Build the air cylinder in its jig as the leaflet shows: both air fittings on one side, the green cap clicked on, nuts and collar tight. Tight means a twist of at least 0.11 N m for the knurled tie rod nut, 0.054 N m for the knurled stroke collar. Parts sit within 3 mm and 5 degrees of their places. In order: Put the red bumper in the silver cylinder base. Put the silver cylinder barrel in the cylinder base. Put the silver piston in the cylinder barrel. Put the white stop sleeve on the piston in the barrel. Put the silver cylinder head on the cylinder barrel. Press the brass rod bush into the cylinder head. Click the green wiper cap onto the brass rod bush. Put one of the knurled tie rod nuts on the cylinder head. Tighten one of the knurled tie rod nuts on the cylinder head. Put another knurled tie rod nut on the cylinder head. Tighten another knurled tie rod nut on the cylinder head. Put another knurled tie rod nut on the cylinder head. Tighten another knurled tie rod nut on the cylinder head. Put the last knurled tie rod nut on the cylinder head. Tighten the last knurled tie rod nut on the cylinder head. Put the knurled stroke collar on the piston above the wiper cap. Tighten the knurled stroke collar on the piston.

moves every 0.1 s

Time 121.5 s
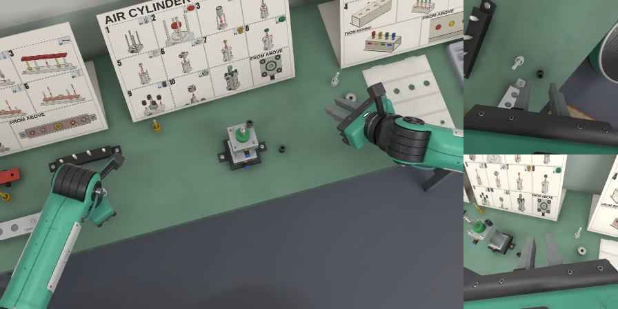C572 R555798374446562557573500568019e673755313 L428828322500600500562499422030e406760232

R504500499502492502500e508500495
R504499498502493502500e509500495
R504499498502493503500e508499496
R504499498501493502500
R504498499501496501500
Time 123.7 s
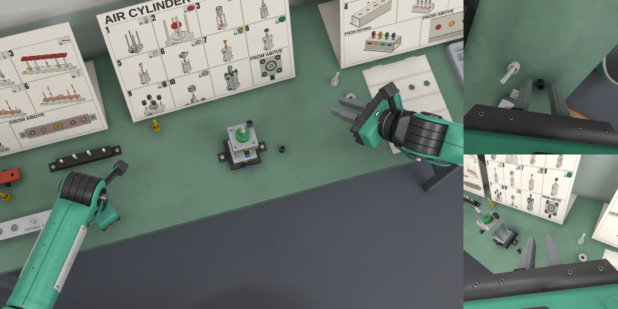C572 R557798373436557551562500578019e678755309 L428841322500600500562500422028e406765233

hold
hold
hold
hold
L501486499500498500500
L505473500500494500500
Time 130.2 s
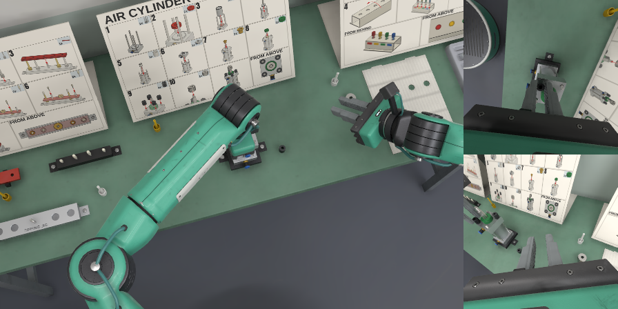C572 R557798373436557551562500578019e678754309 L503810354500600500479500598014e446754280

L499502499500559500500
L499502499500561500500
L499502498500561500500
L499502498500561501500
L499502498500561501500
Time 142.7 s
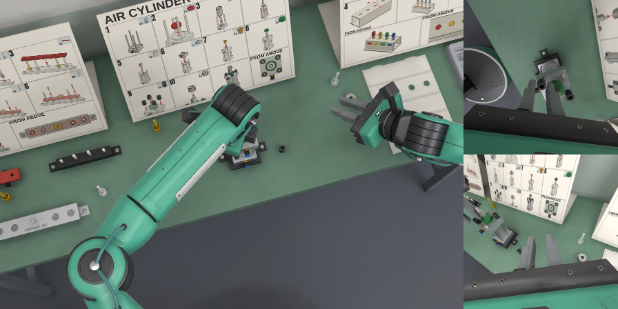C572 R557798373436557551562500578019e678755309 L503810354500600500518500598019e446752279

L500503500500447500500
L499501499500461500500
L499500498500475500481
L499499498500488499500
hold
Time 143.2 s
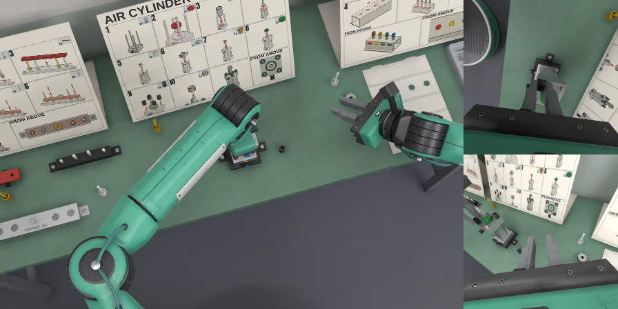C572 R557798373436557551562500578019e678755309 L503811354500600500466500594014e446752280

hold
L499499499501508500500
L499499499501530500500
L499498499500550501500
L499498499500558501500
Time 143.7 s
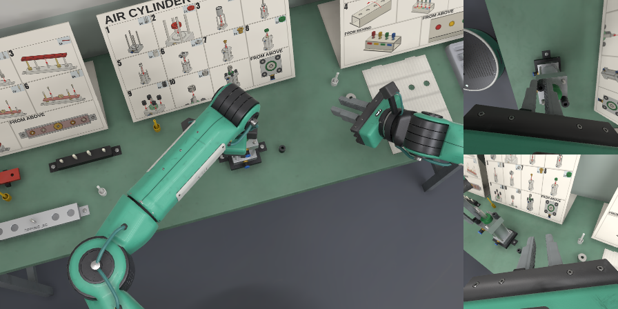C572 R557799373436557551562500578019e678755309 L503811354500600500516500599014e446753280

L499498498501560500500
L499498498501561500500
L499498498500561500500
L500499498500560501500
L500499498500561501500
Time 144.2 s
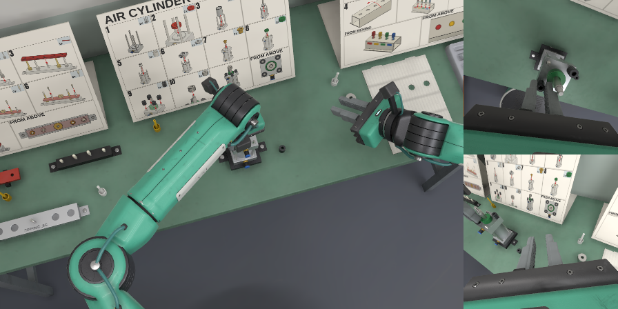C572 R557798373436557551562500578019e678754309 L503811354500600501596500530014e446753280

L499499497500561501500
L499499497499561500500
L498499497499560501500
L498499498500560501500
L499499498500561501500
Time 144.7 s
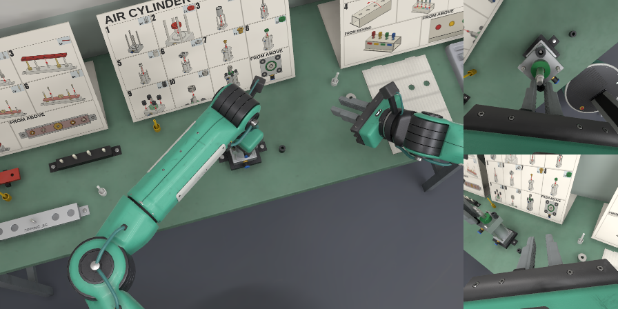C572 R557798373436557551562500578019e678755309 L503811354500600500568500427014e446754279

L499499498500561501500
L499499498500560501500
L498499498500560500500
L498499499499560500500
L498499499499561501500
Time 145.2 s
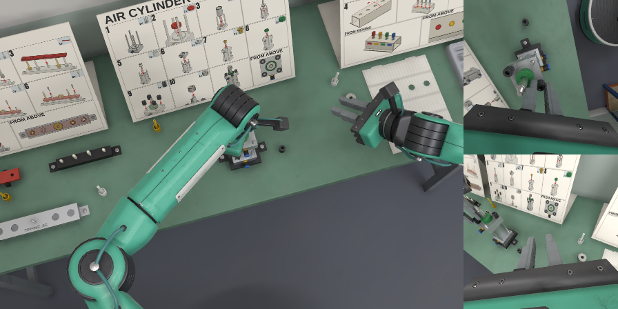C572 R557798373436557551562500578019e678755309 L503811354501600500464500407014e446754279

L498499499500561501500
L498499499500560501500
L498499499500560501500
L499499498500560501500
L498499498500560501500
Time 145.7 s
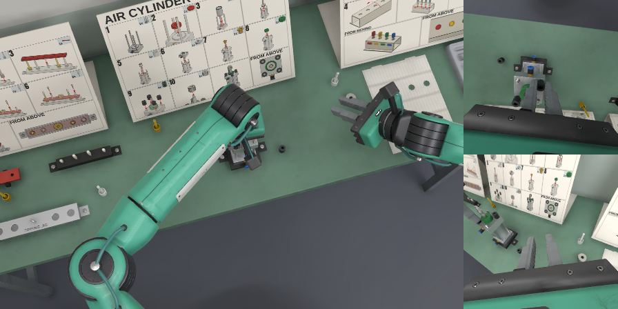C572 R557799373436557551562500578019e678755309 L503811354500600500400500491013e446754279

L498499499500555501500
L498499499500541501500
L499499499501525501500
L499499499501512501500
hold
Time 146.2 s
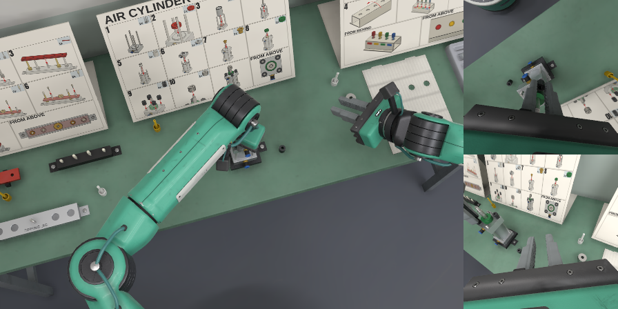C572 R557798373436557551562500578019e678755309 L503811354500600500410500544013e446755280

L498499499500500500500
hold
hold
L499499499500500501510
L499499499500500501505
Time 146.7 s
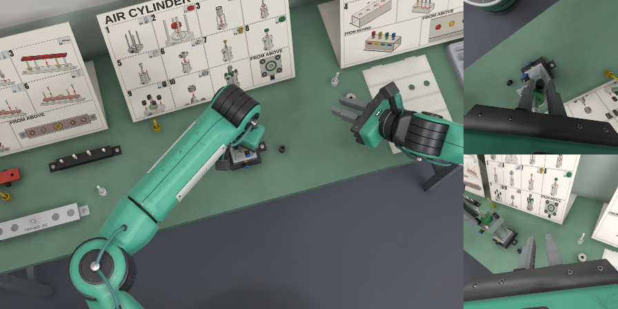C572 R557798373436557551562500578019e678755309 L503811354500600500411500545023e446755280

hold
hold
L499497498500496500500
L499494497500484500500
L498492497500471499500e500495500
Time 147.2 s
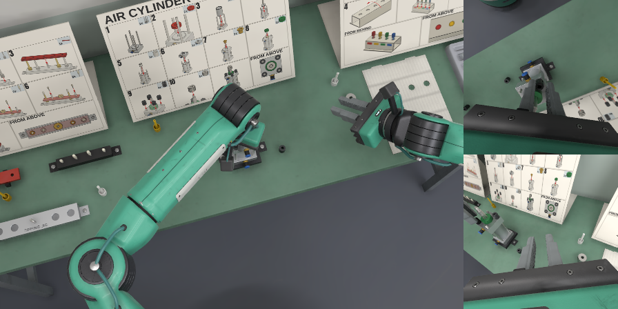C572 R557798373436557551562500578019e678755309 L503810354499600500405500530018e446754279

L498493497501457499500e500495501
L499496498500447500500e502497501
L500498498500443500500
L500499499500442500500
L499498499500442499500
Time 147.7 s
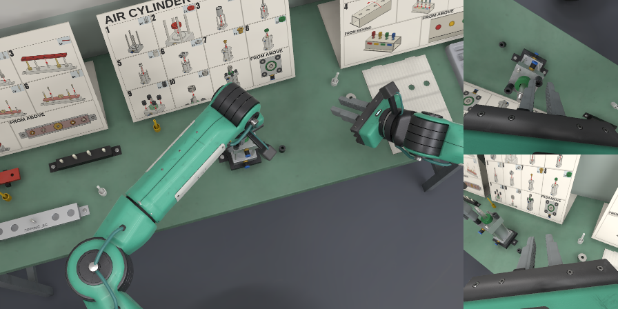C572 R557798373436557551562500578019e678755309 L503808353499600500423499436018e446752279

L499499498500442499500
L499499498500443500500
L500499499500442500500
L500499499501442500500
L500500499501443500500
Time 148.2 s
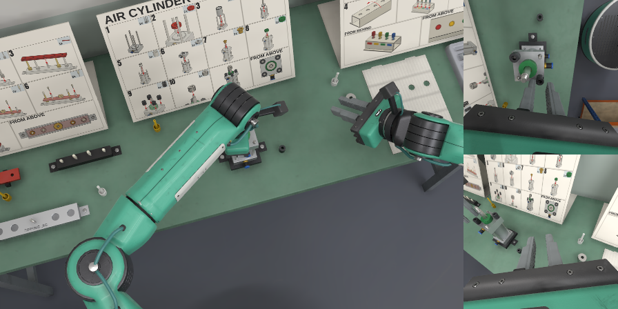C572 R557798373436557551562500578019e678755309 L503808353499600500518500402018e446752279

L499499499500443499500
L499499499500442499500
L499499498500442500500
L500499498500442500500
L500499499500442500500
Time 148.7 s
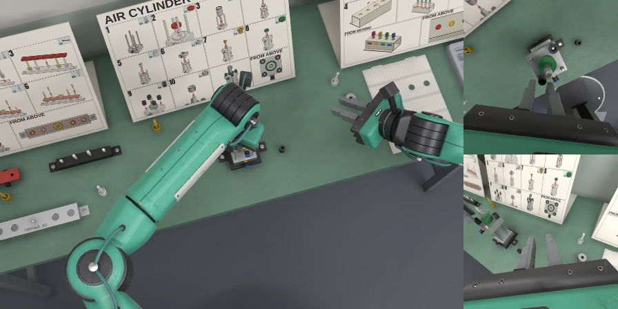C572 R557798373436557551562500578019e678755309 L503808353500600500595500469018e446752279

L500499499501442500500e502497501
L499499498501443500500
L499499498500442499500
L499499499500442499500
L500500500500443500500
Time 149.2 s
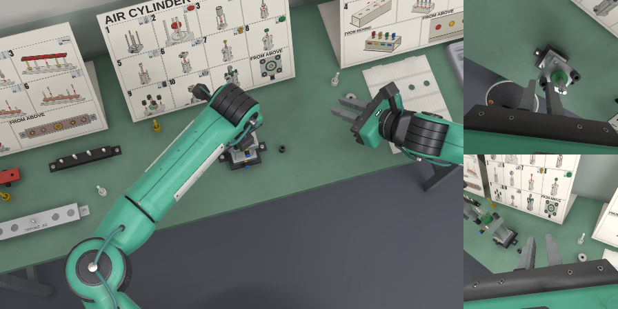C572 R557798373436557551562500578019e678755309 L503808353500600500573500568018e445751279

L500503500500443500500
L501505500500442500500
L500505500500442500500
L500503500500447500500
L499501499500460500500
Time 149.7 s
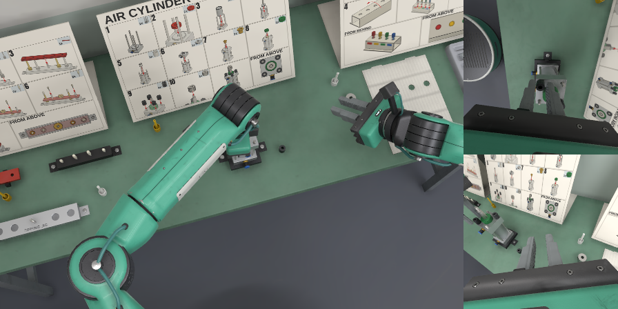C572 R557798373436557551562500578019e678755309 L503811354499600500481500598018e446751280

L499500498500475500481
L499499498500489499500
hold
L499499499500500500500
L499499499501507500500
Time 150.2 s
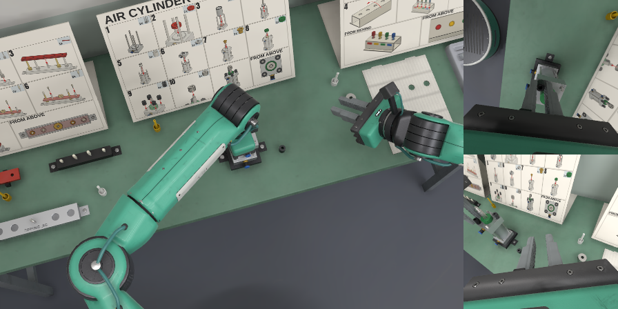C572 R557798373436557551562500578019e678755309 L503811354500600500467500594014e446752280

L499499499501529500500
L499499499500550501500
L500499499500559501500e503498501
L500499498501561500500
L499499498501560500500
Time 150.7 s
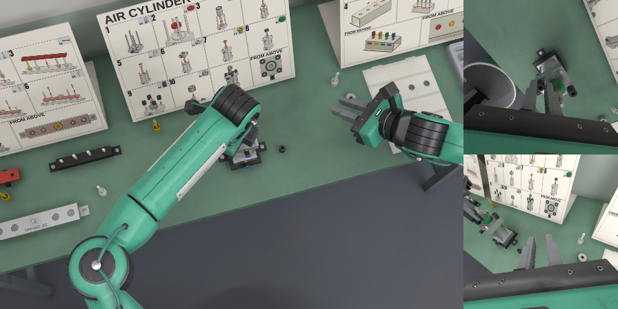C572 R557799373436557551562500578019e678755309 L503811354500600500557500582014e446751280

L499499498500560500500
L499499498500560501500
L499499498500560501500
L499499498500561501500
L498499498500561501500
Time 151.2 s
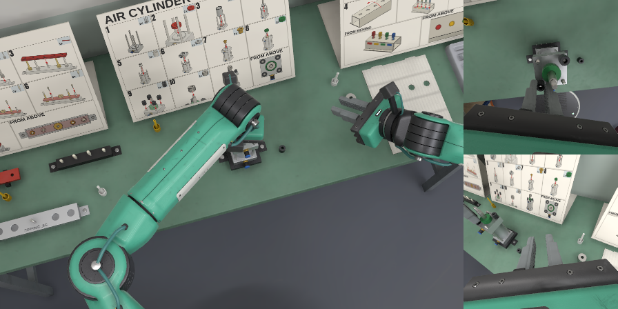C572 R557798373436557551562500578019e678755309 L504811354500600501599500485014e446752280

L498499498500561501500
L498499498500561501500
L498499498500560501500
L498499498500561501500
L499498499500561501500
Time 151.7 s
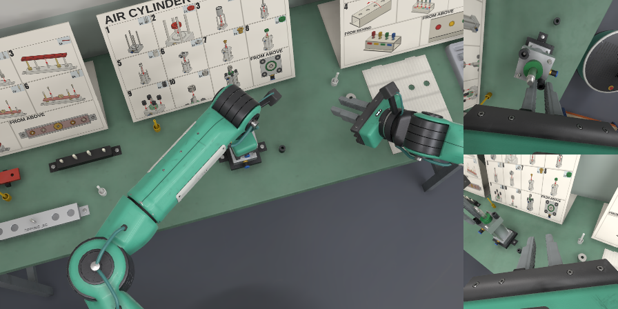C572 R557798373436557551562500578019e678755309 L503811354500600500530500405014e446753279

L499498499500561500500
L499498499500561500500
L500499498500561500500
L500499498500561501500
L500499498500561501500
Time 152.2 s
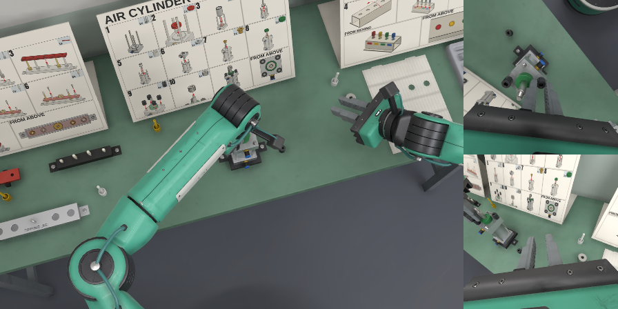C572 R557798373436557551562500578019e678755309 L503811354500600501428500431014e446754279

L499499498500562500500e502497501
L499499498499561500500
L498499498500560501500
L499499498500556501500
L498499498500542501500
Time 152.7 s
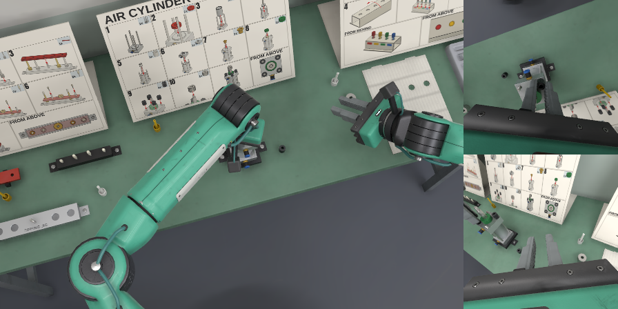C572 R557798373436557551562500578019e678756309 L503811354500600500404500529014e446753279

L499499498500526501500
L499499499500513500500
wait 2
L498499499500500500510
L498499499500500500505
hold
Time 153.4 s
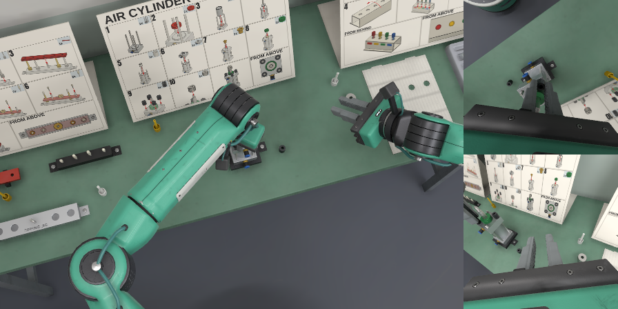C572 R557798373436557551562500578019e678756309 L503811354500600499410500544014e446754280

hold
hold
hold
hold
L500493498
L500485498
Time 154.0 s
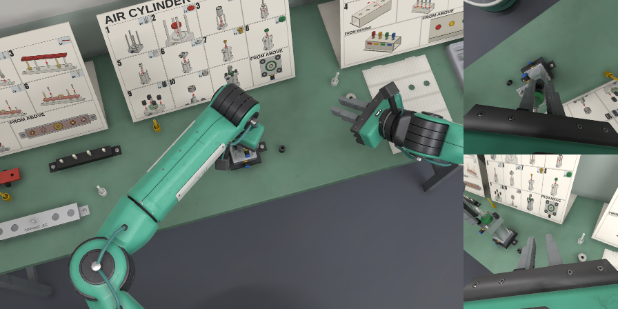C572 R557799373436557551562500578019e678756309 L503810354500600499410500544019e446753280

L500477498
L499473498
L500474499
L500480499
L500487499
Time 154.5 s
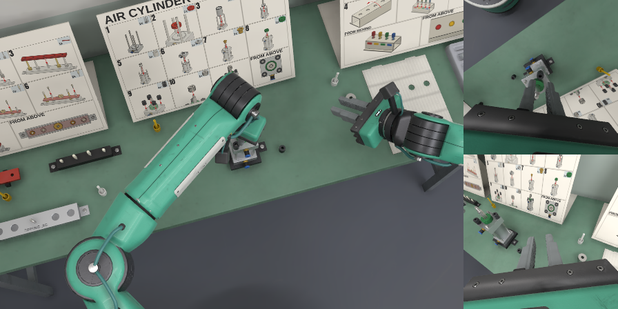C572 R557798373436557551562500578019e678756309 L503798354500600500410500544019e447747279

hold
hold
R496502497499497498511 L495500497499493501500
R494504496498493497500 L492500495497486502500
R492506495497490495500 L489500494495481502500
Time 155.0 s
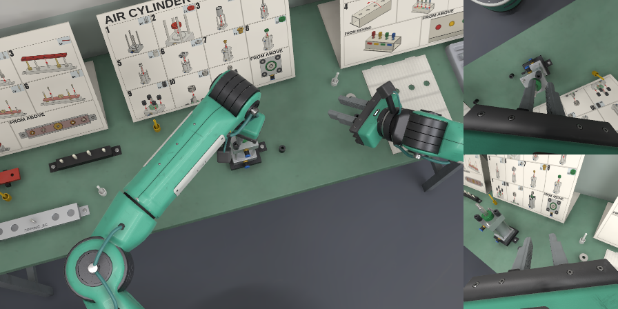C572 R556800373435560547558500581030e677754310 L502797353499600498406500535019e447746279

R491507494496489493500 L488500493494477501500
R488510493495486491500 L485500491491469500500
R485513492495482489500 L482501489489461499500
R484515491495479487500 L481502488488457498500
R484516490495478486500 L481501489488457496500
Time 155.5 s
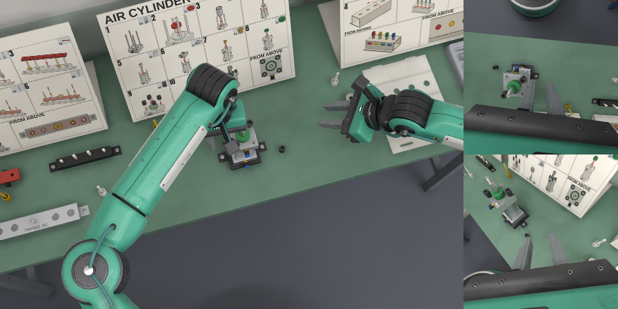C572 R550806370437574522533500595030e668752316 L494798349505598481403500474019e444748278

R484516490497477485500 L482500490489458494500
R484516490498476484500 L483500490490459493500e480508486
R484517490500475482500 L484500491491460492500
R485518491501474482500e450495517 L485499494493462491500
R484519492503473481500e449495514 L486500495495463490500
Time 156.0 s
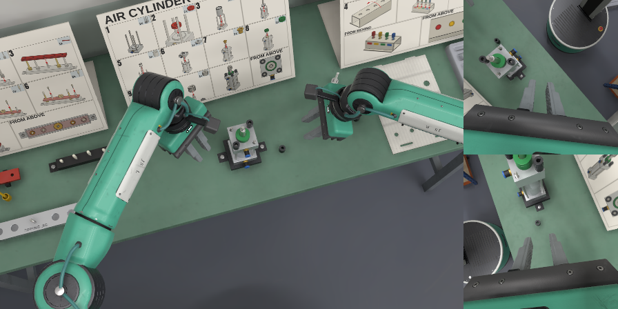C572 R542816365459591495487500599030e647752325 L485799345534592479447500415019e432753269

R484518493505472482500e447498512 L486500496496465490500
R484518493507472482500 L487499496497467490500
R486517495509474483500 L487499497499468490500
R488513497508479487500 L487499498500469491500
R491510498507484491500 L487499498501470491500
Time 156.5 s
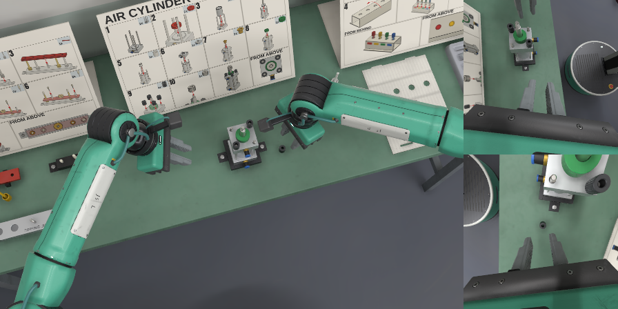C572 R533825363492599494443500582030e622750329 L478799344556583504506500400019e417758253

R494508498506487493500 L489499499502471492500
R495505499505490495500 L488498499503473492500
R497502499 L487498499503473492500
R500500499 L486500499504473493500e485499470
R502500499500500500500 L487499500504473494500e487498471
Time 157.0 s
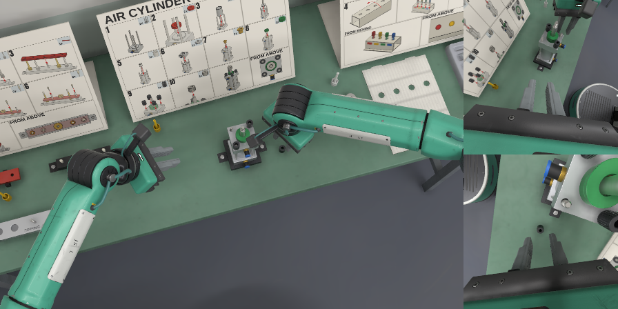C572 R531828362500600500431500573030e616750329 L470799344556573538556500417019e407760235

R502499499 L486498500505473495500e490498476
L485499499506473495500e491497476
L485499498506474495500e493495480
L487498498506478496500
L490499499505482497500
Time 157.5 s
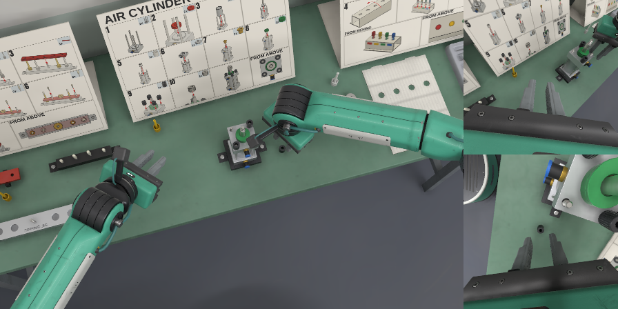C572 R531828362500600500431500573030e616750329 L462799343537564568587501451019e402758222

L493499499503486498500
L495499499502489499500
L496499499502491499500
L496499499503492499500
L495499498503492500500
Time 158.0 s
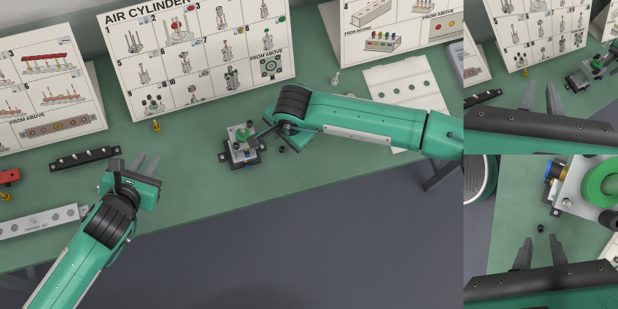C572 R531828362500600500431500573030e616750329 L459799343524559577595500470019e401759219

L496499498502493500500
L498499499501495500500
hold
L501499500500500500500
hold
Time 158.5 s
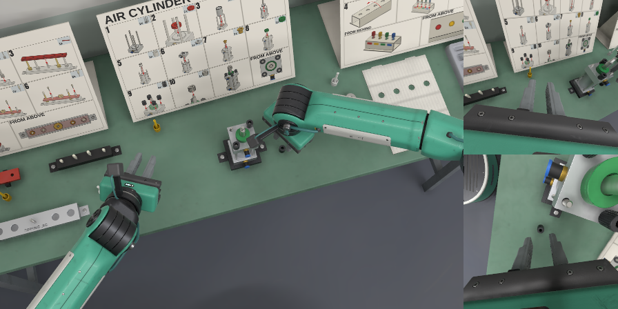C572 R531828362500600500431500573030e616750329 L457799343519557580597500477019e401760218

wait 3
L502498499
R501500500 L503498499
hold
hold
R501499499
hold
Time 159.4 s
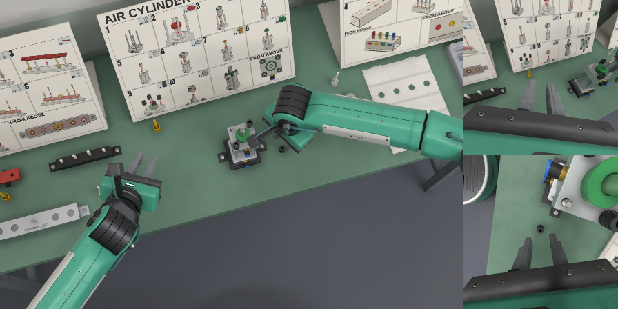C572 R531828362500600500431500573030e616750329 L458799343519557580597500477019e401760218

R501504499 Le501496503
R501514499
R501520499
R502522499
R502517500
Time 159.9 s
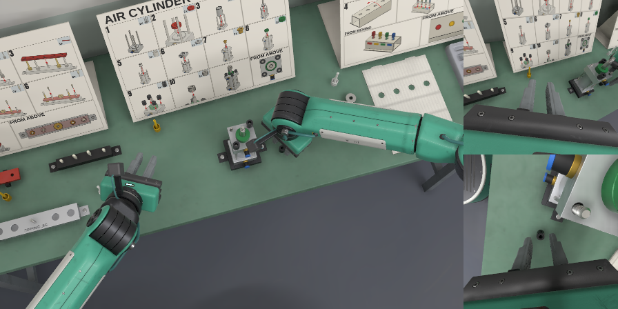C572 R531837362500600500431500573030e614753329 L458799343519557580597500477019e401759218

R502516499
R501511499
hold
R501500500
R501499500500500500470
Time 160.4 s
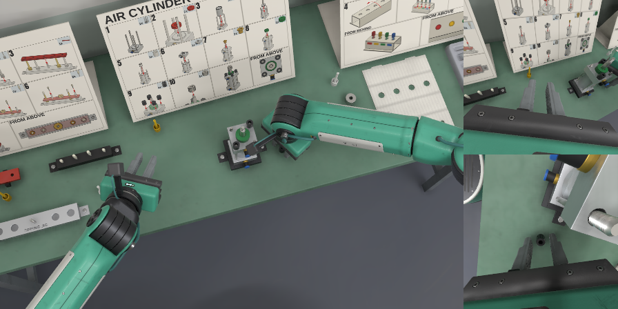C572 R531841362500600500431500573030e614756329 L458799343519557580597500477019e401759218

hold
R501499499
hold
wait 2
R501486499501499500500
R501473499501495500500
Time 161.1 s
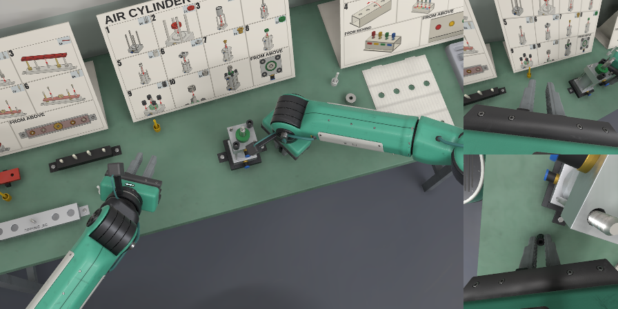C572 R531839362500600500431500572014e614755329 L458799343519557580597500477019e401759218

R498460498500483500500
R495455497500469500500
R492451497500458500500
R490453496500453500500
R485453494500451500500
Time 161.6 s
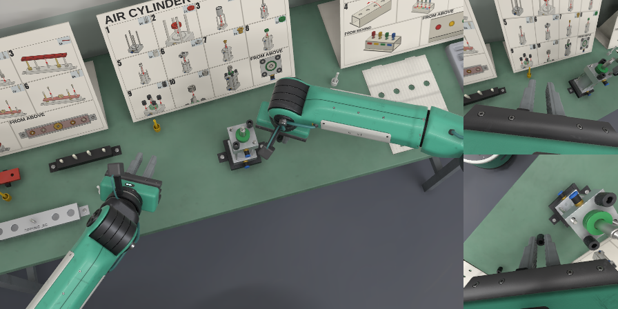C572 R527816361499600500402499521014e614745329 L458799343519557580597500477019e401759218

R481454493500451500500e482480496
R478458493501453499500e478483495
R477462493501455499500e475488495
R480472493500462500500e477493496
R485482495500471500500
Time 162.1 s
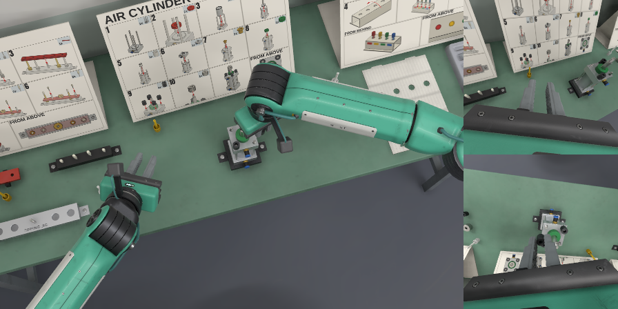C572 R516795358500600500419500442014e604737327 L457799343519557580597500477019e401759218

R492497497500483500500
R498509498
R501518499
R502521499
R501522499
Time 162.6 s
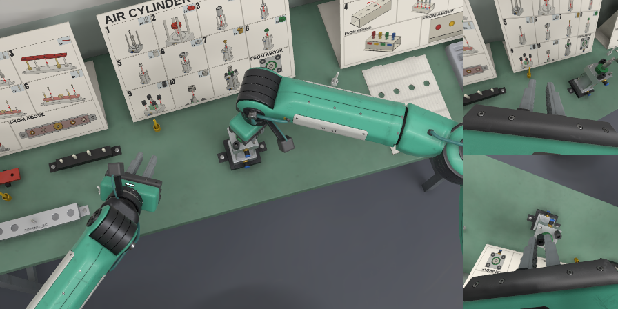C572 R513801357500600500428500430014e602740327 L458799343519557580597500477019e401759219

R501520499
R501512499
hold
hold
R502499499
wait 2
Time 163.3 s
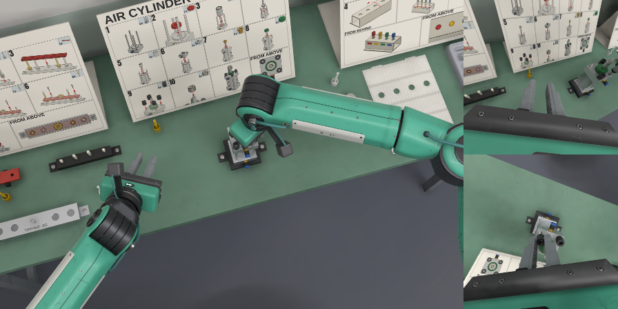C572 R513806357500600500428500431014e602743327 L458799343519557580597500477019e401759218

R502501499
R503503499
R503505499
R502505499
R501506499
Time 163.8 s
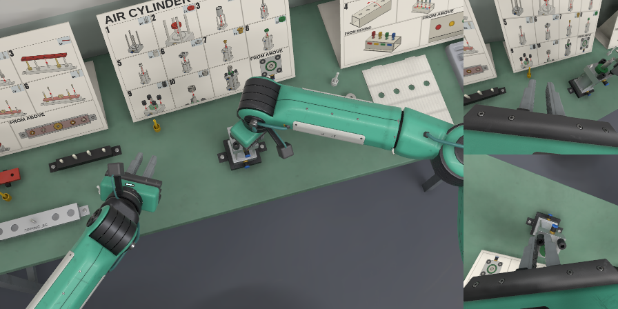C572 R514809357500600500428500431014e602744327 L458799343519557580597500477019e401759218

R501506499
R501504499
hold
hold
R501500499500499501510
R501500499500499500505
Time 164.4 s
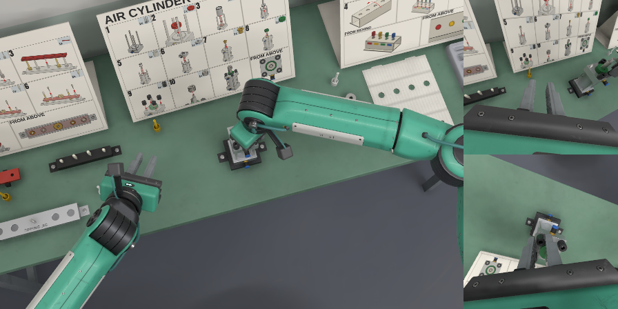C572 R513811357500600500428500430024e602745327 L458799343519557580597500477019e401759219

R501499499500500500500
R501498499
hold
hold
R501498499500500500481
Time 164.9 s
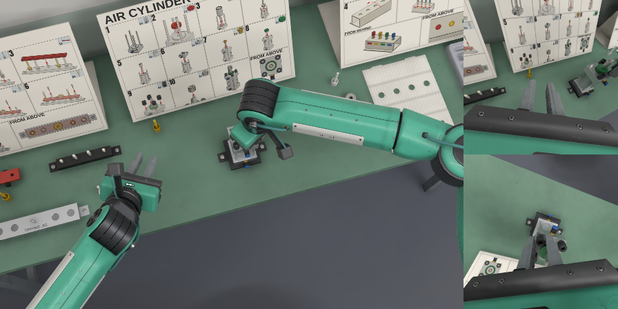C572 R514811357500600500428500430014e602745327 L458799343519557580597500477019e401759219

hold
R501498499
hold
R501498499500513501500
R501498499500537501500
R501498499500554500500
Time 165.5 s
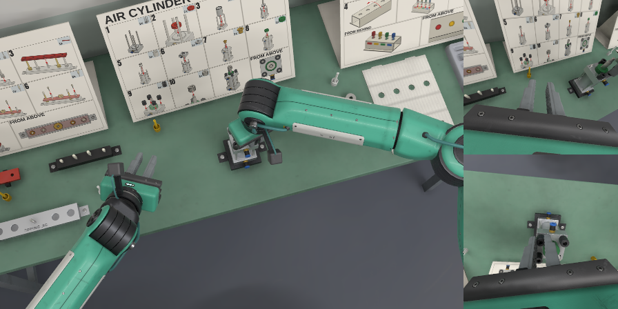C572 R513811357500600500409500460014e602745327 L458799343519557580597500477019e401759218

R501498499500560500500e495495499
R501498499500560501500
R502498499500560501500
R502498499499560501500
R502498499499560500500e496494498
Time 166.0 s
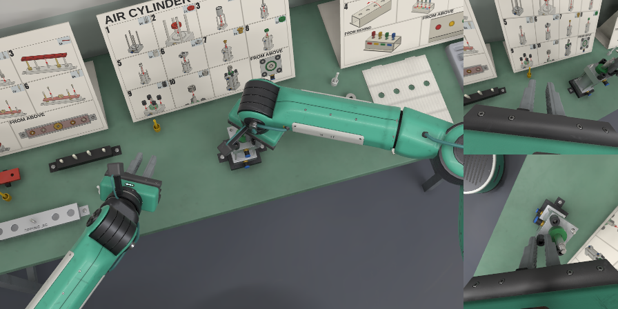C572 R513811357499600500423499564014e602742327 L457799343519557580597500477019e401759218

R502498499499561500500
R502498499500561500500
R502498499500561500500
R502498499499560500500
R502498499499560500500e493493498
